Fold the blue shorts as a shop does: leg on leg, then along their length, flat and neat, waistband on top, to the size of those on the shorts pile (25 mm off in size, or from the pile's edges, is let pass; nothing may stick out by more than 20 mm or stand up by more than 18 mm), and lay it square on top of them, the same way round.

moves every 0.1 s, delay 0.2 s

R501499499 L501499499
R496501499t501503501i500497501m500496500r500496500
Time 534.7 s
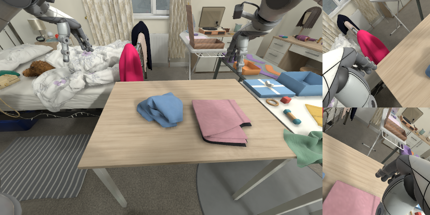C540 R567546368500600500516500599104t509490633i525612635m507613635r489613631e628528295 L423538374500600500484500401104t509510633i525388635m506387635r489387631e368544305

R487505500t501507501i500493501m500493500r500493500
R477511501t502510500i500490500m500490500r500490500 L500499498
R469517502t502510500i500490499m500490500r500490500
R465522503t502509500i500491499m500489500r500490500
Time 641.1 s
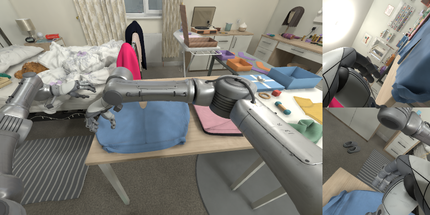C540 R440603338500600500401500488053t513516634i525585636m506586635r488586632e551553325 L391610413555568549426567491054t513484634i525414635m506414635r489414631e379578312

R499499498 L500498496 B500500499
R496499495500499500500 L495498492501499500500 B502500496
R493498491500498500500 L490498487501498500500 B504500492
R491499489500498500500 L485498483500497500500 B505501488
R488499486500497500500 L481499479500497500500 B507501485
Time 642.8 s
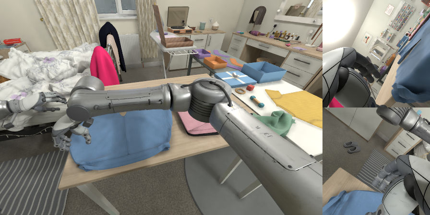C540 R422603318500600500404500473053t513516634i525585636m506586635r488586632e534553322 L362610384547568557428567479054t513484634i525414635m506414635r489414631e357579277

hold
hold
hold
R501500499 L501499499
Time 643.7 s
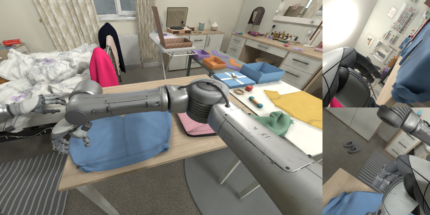C540 R420605317500600500404500472053t513516634i525585636m506586635r488586632e532552322 L361613384550564558432570481054t513484634i525414635m506414635r489414631e358581279

R494516496500498500500e487493496 L501517503503500489500e523508536
R496512496e489496497 L504512502502500491500
R498508497e494496497 L506508501502500494500
R500506498 L504502501502500496500e514497524
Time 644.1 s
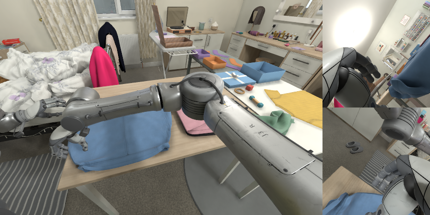C540 R417612315501600499405500470053t513516634i525585636m506586635r488586632e528549320 L361620386560552561444582484054t513484634i525414635m506414635r489414631e366589289

R500506498 L504502500502500496500e517501524
R499506498 L510505500501500495500e518507521
R500506498 L514507500500500495500e517514514
R500505498 L510504499500500497500e514513508
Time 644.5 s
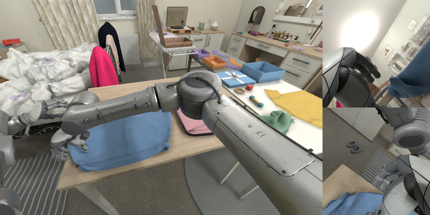C540 R416615315500600499405500470053t513516634i525585636m506586635r488586632e526547319 L362622387564545562451586487054t513485634i525414635m506414635r489414631e372589299

R501502498 L505501497500500499500e508506504
Le502500501
hold
hold
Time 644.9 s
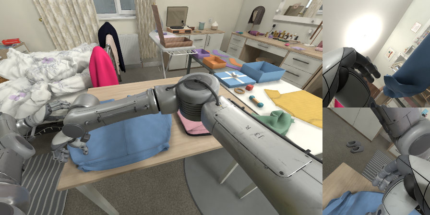C540 R416617315500600499405500470053t513516634i525585636m506586635r488586632e525549319 L365625388566542562455588488054t513484634i525414635m506414635r489414631e378594303

hold
hold
Re497498499 L502494498500499502500t500498500i500502500m500502500r500502500e499499500
L505490497499499505500t501495500i500505500m500505500r500505500e512536485
Re497497499 L510485496499498508500r500505500e517553476
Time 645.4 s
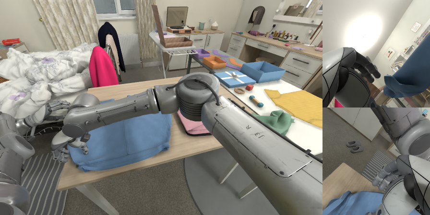C540 R416617315500600499405500470053t513516634i525585636m506586635r488586632e526549319 L364625388565543562454588487054t513484634i525414635m506414635r489414631e378593303

R501500499 L515485495499498511500t501496500i500504500m500504500r500504500e514543478
R501499499 L512484497500497512500t500493500i499504500
R501501498 L511489497500497512500t500501500i500501500m500501500
R500501499 L511493498500497512500t500499500i500501500m500501500
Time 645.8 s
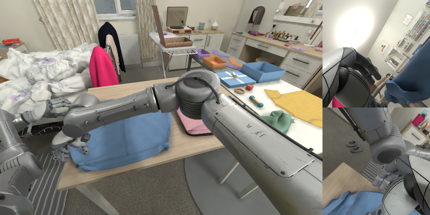C540 R416617315500600500405500470053t513516634i525585636m506586635r488586632e525547319 L367620387557553563443581484043t514479634i525419635m506420635r489419631e383610295

R500502499 L510494499500498513500t500501500i500499500m501500500
R501502499 L510498499499498513500m501500500
R501503499 L509499500499497512500m500499500
R501504499 L508506499500498511500
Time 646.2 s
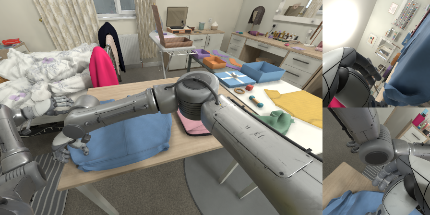C540 R416618315500600499405500470053t513516634i525585636m506586635r488586632e525548319 L371618387544563564429568481041t514478634i525420635m507421635r489420631e386616290

R501505499 L507511500500499509500
R501505499 L505512500500499507500
R501503499 L503509500500499504500
R501501499 L502504499500500502500
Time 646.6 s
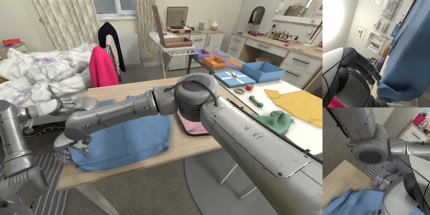C540 R416620315500600499405500470053t513516634i525585636m506586635r488586632e525549319 L373622387532569565421557478042t514478634i525420635m507420635r489420631e387620287

L502500499500500501500
hold
hold
hold
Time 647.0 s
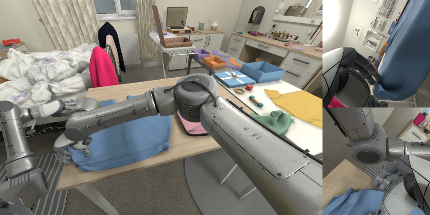C540 R416621315501600500405501470053t513516634i525585636m506586635r488586632e524549319 L373624388529570565419554477042t514478634i525420635m507420635r489420631e388621286

Rt500500501
L500499500
hold
R501501499500500501500
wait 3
Rt501504500i500496500m500496500r500496500 Lt500497500i500503500m500503500r500503500
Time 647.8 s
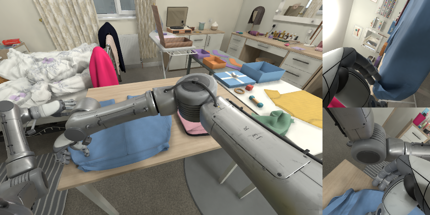C540 R416621315501600500405500470053t513516635i525585636m506586635r488586632e524549319 L373624388529570565419554477042t514478634i525420635m507420635r489420631e388621287

Rt501505500i500495500m500495500r500495500 Lt501496500i500505500m500505500r500505500
Ri500495500m500495500r500495500 Lr500505500
Rt501505500i500495500m500495500r500494500 Lt501497500i500505500m500505500r500505500
Rt501506500i500495500m500495500r500494500 Lt500497500i500505500m500505500r500505500
Ri500495500m500495500r500494500 Lt500497500i500505500m500505500r500505500
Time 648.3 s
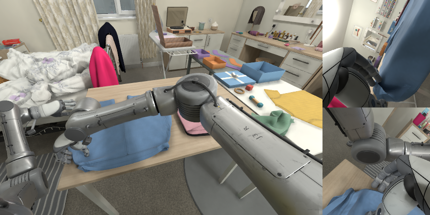C540 R416621315501600500405501470047t513517635i525580636m506580635r488581632e524549319 L373624388529570565419554477034t514474634i525425635m507425635r489425631e388621287

Rt501507500i500495500m500495500r500494500 Lt500497500i500505500m500505500r500505500
Ri500495500m500495500r500494500 Lt501497500i500505500m500505500r500505500
Rt501508499i500494500m500495500r500494500 Lt501497500i500505500m500505500r500505500
Rt501508499i500494500m500495500r500494500 Lt501496500i500505500m500505500r500505500
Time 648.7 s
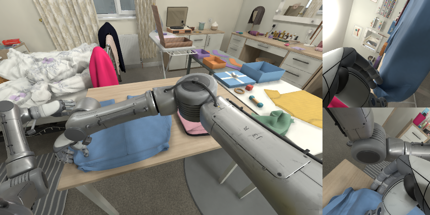C540 R416621315501600500405501470038t513519635i525574636m506574635r489573632e524549319 L373624388529570565419554477024t515471634i525431635m506431635r489431631e388621287

Rt501508500i500494500m500495500r500494500 Li500505500m500505500r500505500
Rt501507500i500494500m500495500r500494500 Lt501496500i500505500m500505500r500505500
Rt500502500i500494500m500495500r500494500 Lt501496500i500505500m500505500r500505500
Ri500494500m500495500r500494499 Lt501496500i500505500m500505500r500505500
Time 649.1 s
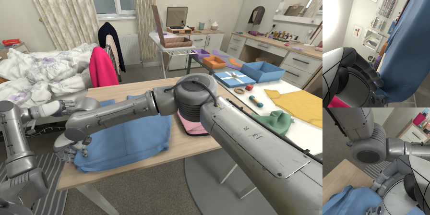C540 R416621315501600500405501470027t514523635i525566636m506568635r489566632e524549319 L373624388529570565419554477013t516467634i525437636m506437635r489438631e388621286

Rt500501499i500494500m500495500r500494499 Lt501496501i500506500m500505500r500505500
Ri500494500m500495500r500494500 Lt501496501i500506500m500505500r500505500
Ri500493500m500494500r500495500 Lt501495500i500506499m500505500r500505500
Ri500493499m500494500r500495500 Lt501494500m500505500r500504500
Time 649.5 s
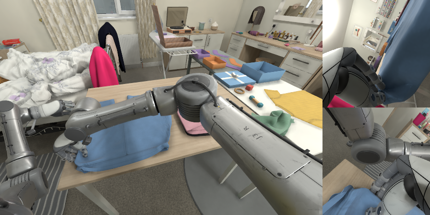C540 R416621315501600500405501470021t514523634i525559636m506561636r489558631e524549319 L373624388529570565419554477002t516462635i525444636m506444636r489444631e388621286

Rm500494500r500495500 Lt501494500
Rm500494499 Lt501494500
Rt501510499i499498499m500499499 Lt501492499
Rt502519497i498493498m500498498 Lt501492497i499504498m500503498
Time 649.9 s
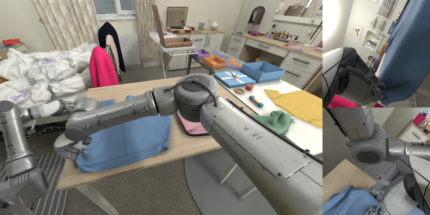C540 R416621315500600500405500470013t514523634i525551635m506554636r488552632e524549319 L373624388529570565419554477000t517458635i525447635m507448636r489449632e388621286

Rt503527493i497489495m500495497 Lt502483494i497509496m499505497
Rt502524493i497489495 Lt503476490i496514494m499508496
Rt502521494m499493498 Lt503475489i496515494m499508496
Rt502521493i496492496 Lt503476490
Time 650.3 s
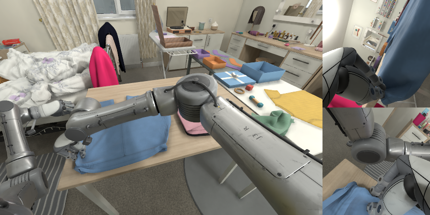C540 R416621315500600500405500470001t516533633i525548634m507552634r488551632e524549319 L373624388529570565419554477000t518455635i525447635m506448636r489449632e388621286

Rt502522493m499493497 Lt502477490i493513494
Rt502522493 Lt502478490i493511495
R500501498t502522493 Lt502477490
Rt502522493 Lt502477490
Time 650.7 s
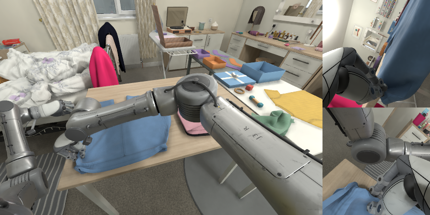C540 R416621315500600500405500470000t516534633i527548634m506551635r489551632e524549319 L373624388529570565419554477000t518453634i528449634m506450635r489449632e388621286

Rt502522493 Lt503476490i496514494
R500501498t502522493 Lt503476490
Rt502522493 Lt503476490
Rt502522493 Lt503476490
R499501498t502522493 Lt503476490
Rt502522493 Lt503476490
Rt502522493 Lt503476490
Rt502522493 Lt503476490
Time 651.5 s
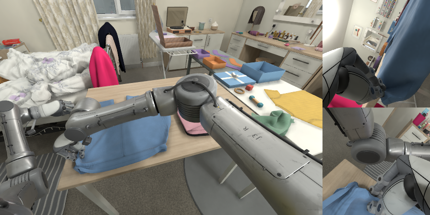C540 R416621315500600500405500470000t516534634i527548634m506551635r489551632e524549319 L373624388529570565419554477000t518454635i525447635m506450635r489449632e388621286

Rt502522493 Lt503476490
R500501498t502522493 Lt503476490
Rt502522493 Lt503476490
Rt502522493 Lt503476490
R500501498t502522493 Lt503476490
Rt502522493 Lt503476490
Rt502522492 Lt503476490
Rt502522492 Lt503476490
Rt502522492 Lt503476490
Rt502522492 Lt503476490
Rt502522493 Lt503476490
Rt502522493 Lt503476490
Rt502522492 Lt503476490
Rt502522492 Lt503476490
Rt502522492 Lt503476490
Rt502522492 Lt503476490
Rt502522492 Lt503476490
Rt502522492 Lt503476490
Rt502522493 Lt503476490
Rt502522493 Lt503476490
Rt502522492 Lt503476490
Rt502522492 Lt503476490
Rt502522492 Lt503476490
Rt502522492 Lt503476490
Rt502522492 Lt503476490
Rt502522492 Lt503476490
Rt502522493 Lt503476490
Rt502522493 Lt503476490
Rt502522492 Lt503476490
Rt502522492 Lt503476490
Rt502522492 Lt503476490
Rt502522492 Lt503476490
Rt502522492 Lt503476490
Rt502522492 Lt503476490
Rt502522493 Lt503476490e485493490
Rt502522493 Lt503476490e468485476
Rt502522492 Lt503476490e459476470
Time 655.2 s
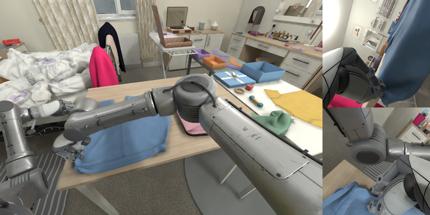C540 R415621315500600500405500470000t516535634i527549634m506551635r489551632e524550318 L373624388529570565419554477000t518454635i525447635m506450635r489449632e388621286

Rt502522492 Lt503476490e458469473
Rt502522492 Lt503476490e461463478
Rt502522492 L500499499t503476490e465460484
Rt502522492 Lt503476490e470457490
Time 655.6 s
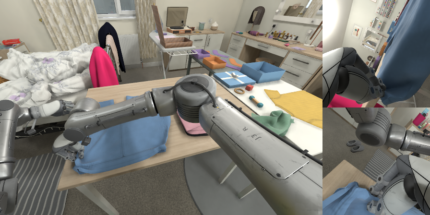C540 R415621315500600500405500470000t516535634i527549634m506551635r489551632e524550319 L373624388529571564419554477000t518454635i525447635m506450635r489449632e373612275

Rt502522492 Lt503476490e475456496
Rt502522492 Lt503476490e480456501
Rt502522492 Lt503476490e484457505
Rt502522493 Lt503476490e489460508
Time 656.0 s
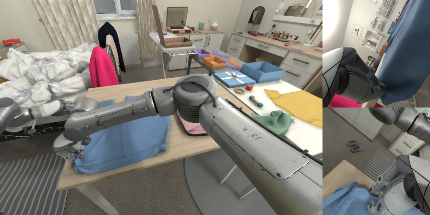C540 R415621315500600500405500470000t516535634i527549634m506551635r489551632e524550319 L374624388529570565419554477000t518454635i525447635m506450635r489449632e360595269

Rt502522493 Lt503476490e493463511
Rt502522492 Lt503476490e496466513
Rt502522492 Lt503476490e499476512
Rt502522492 Lt503476490
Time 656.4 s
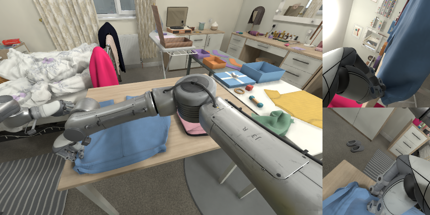C540 R415621315500600500405500470000t516535634i527549634m506551635r489551632e524550319 L373624388529570565419554477000t518454635i525447635m506450635r489449631e355577271

Rt502522492 Lt503476490
Rt502522492 Lt503476490
Rt502522492 Lt503476490
Rt502522492 Lt503476490
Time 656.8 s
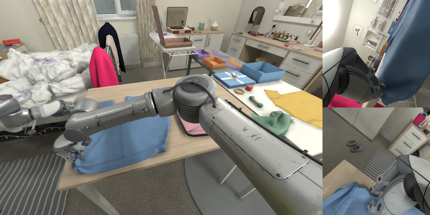C540 R415621315500600500405500470000t516535634i527549634m506551635r489551632e524550319 L373624388529570565419554477000t518454635i525447635m506450635r489449631e354571274

Rt502522492 Lt503476490
Rt502522492 Lt503476490
Rt502522492 Lt503476490
Rt502522492 Lt503476490
Rt502522492 Lt503476490
Rt502522492 Lt503476490
R500499498t502522492 L499496500500500499500t503476490
R500496498t502522492e497494499 L496491501499501498500t503476490e502503505
R501490499t502522492e497489499 L494483503498502498500t503476490e503503509
R501484499t502522492e498484499 L493475506497503497500t503476490e505503512
R502481499t502522493e498482498 L495471507497503497500t503476490e506502512
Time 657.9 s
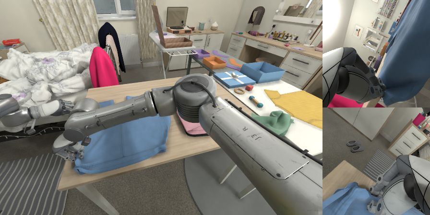C540 R415621314500600500405500470000t516535634i527549634m506551635r489551632e524548318 L373623388531570564420555477000t518454635i525447635m506450635r489449631e354570274

R503481499500501500500t502522493e500487499 L498471507497502498500t500501500i500501500m500497500r500498500e505502512
R503480499t502522492 L501471507497502499500i500497500m500495500r500496500e505500511
R505481500500501500500t502522492e503487500 L503471508497502499500t500501499i500497500e505499513
R507481500500502500500t502522492e502479498 L505471508497502499500e506500514
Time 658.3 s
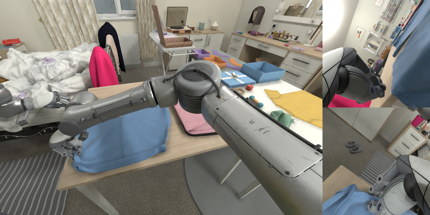C540 R416614315500600500405500470000t516535634i527549634m506552635r489551632e524540318 L370612391536572560421557478000t518454635i526447635m506449635r489448631e355570278

R508482500t502522492e503479498 L507472507497502500500t501497499i500502500m501500500e505500513
R507483500500501500500t502521492 L508475505498502500500t501496499i499503499m500501500e505500511
R506488500t502521492 L508480504499501500500e504501510
R504492500500501500500t502521492 L505488502e503501507
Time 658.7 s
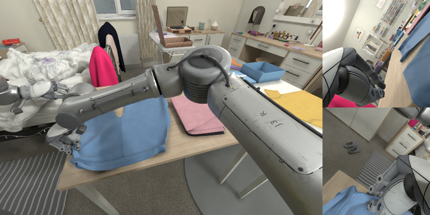C540 R418606315500600500404500472000t516536634i527549634m506552635r488551632e526532318 L372601395538574555421557478000t518455634i526443636m506446635r489445631e357569282

Rt502521493 L502494500500500500500e503504504
Rt502521493 Le502503504
Rt502521493
Rt502521492
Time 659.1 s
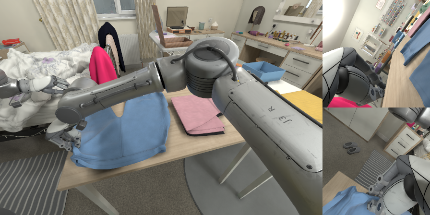C540 R419603316500600500404500473000t516536633i527549634m506552635r489551632e528529318 L374595396539575553421557478000t518454634i525444636m506446635r489445632e357569284

Rt502521492
Rt502521492
Rt502521492 L501499498
Rt502521492 L502499498
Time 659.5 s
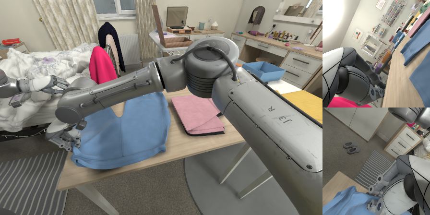C540 R419603316500600500404500473000t516536634i527549634m506552635r489551632e528529318 L374595396539575553421557478000t518454634i525444636m506446635r489445632e358569284

Rt502521493
Rt502521493
Rt502521492
Rt502521492
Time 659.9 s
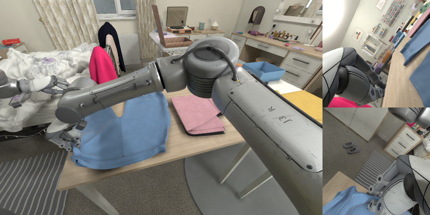C540 R419603316500600500404500473000t516536634i527549634m506552635r489551632e528529318 L374596396539575554421557478000t518454634i525444636m506446635r489445632e357569284

Rt502521492 Lr500499500
Rt502521492 L502498497498501502500t499506500i501493501m501491501r500491501
Rt502521492 L503499496495501506500t496521501i502480502m501477503r500478501
Rt502521493 L505499495493501509500t495530500i501473501m500475501r500474500
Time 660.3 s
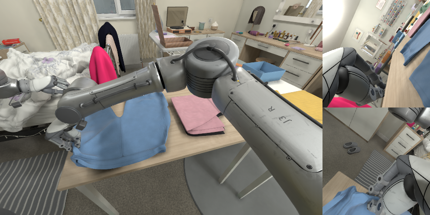C540 R419603316500600500404500473000t516536634i527549634m506552635r489551632e528529318 L374596396539575553421557478000t518454634i525444636m506446635r489445631e357569284

Rt502521493 L507501494492501512500i499482499m500479498r500483499
Rt502521492 L507503494491502513500i498488498m500488498r500489499
Rt502521492 L507505494491502513500m500494499
Rt502521492 L506507495491502512500t500501500i499497500
